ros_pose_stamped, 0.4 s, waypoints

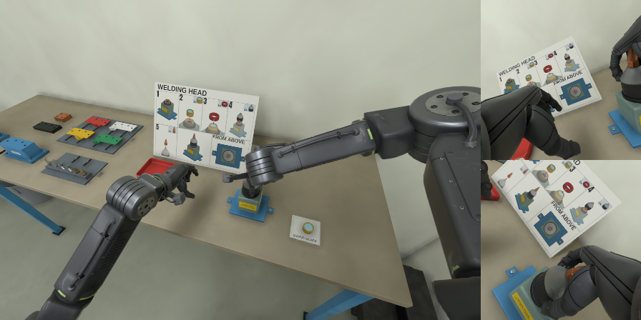R 502 -81 124, -1 1 -100, 100 -10 -1, 57, tips 13 5 105, 20 74 105, 5 75 105, -8 34 55, -18 33 50. L 505 89 141, 20 -36 -91, -95 16 -28, 37, tips 13 -5 105, 12 -73 106, 5 -37 63, -9 -34 56, -18 -33 50. Base. Head -6 45. Camera 135 -9 602, 70 -7 -71, -11 -99 0
right_pose: {position: {x: 0.5023, y: -0.0814, z: 0.1240}, orientation: {x: -0.741, y: -0.672, z: 0.000, w: 0.008}}
right_gripper: {position: 0.0571}
right_thumb: {thumb_x: 0.0129, thumb_y: 0.0046, thumb_z: 0.1046}
right_index: {index_x: 0.0197, index_y: 0.0741, index_z: 0.1055}
right_middle: {middle_x: 0.0050, middle_y: 0.0745, middle_z: 0.1054}
right_ring: {ring_x: -0.0080, ring_y: 0.0337, ring_z: 0.0552}
right_little: {little_x: -0.0176, little_y: 0.0330, little_z: 0.0497}
left_pose: {position: {x: 0.5048, y: 0.0887, z: 0.1408}, orientation: {x: 0.613, y: -0.761, z: 0.210, w: 0.036}}
left_gripper: {position: 0.0374}
left_thumb: {thumb_x: 0.0128, thumb_y: -0.0049, thumb_z: 0.1047}
left_index: {index_x: 0.0125, index_y: -0.0733, index_z: 0.1057}
left_middle: {middle_x: 0.0051, middle_y: -0.0366, middle_z: 0.0625}
left_ring: {ring_x: -0.0086, ring_y: -0.0336, ring_z: 0.0558}
left_little: {little_x: -0.0182, little_y: -0.0326, little_z: 0.0501}
base: {forward: 0.0000, left: 0.0000, turn_left: 0.000}
head: {pan: -0.105, tilt: 0.787}

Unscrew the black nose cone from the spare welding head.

right_pose: {position: {x: 0.5026, y: -0.0810, z: 0.1252}, orientation: {x: -0.964, y: -0.264, z: 0.001, w: 0.002}}
right_gripper: {position: 0.0568}
right_thumb: {thumb_x: 0.0128, thumb_y: 0.0049, thumb_z: 0.1046}
right_index: {index_x: 0.0206, index_y: 0.0733, index_z: 0.1055}
right_middle: {middle_x: 0.0059, middle_y: 0.0742, middle_z: 0.1054}
right_ring: {ring_x: -0.0081, ring_y: 0.0337, ring_z: 0.0550}
right_little: {little_x: -0.0174, little_y: 0.0330, little_z: 0.0498}
left_pose: {position: {x: 0.5048, y: 0.0892, z: 0.1411}, orientation: {x: 0.613, y: -0.761, z: 0.211, w: 0.036}}
left_gripper: {position: 0.0383}
left_thumb: {thumb_x: 0.0128, thumb_y: -0.0048, thumb_z: 0.1046}
left_index: {index_x: 0.0121, index_y: -0.0732, index_z: 0.1055}
left_middle: {middle_x: 0.0051, middle_y: -0.0368, middle_z: 0.0632}
left_ring: {ring_x: -0.0088, ring_y: -0.0334, ring_z: 0.0554}
left_little: {little_x: -0.0173, little_y: -0.0326, little_z: 0.0501}
base: {forward: 0.0007, left: -0.0002, turn_left: 0.000}
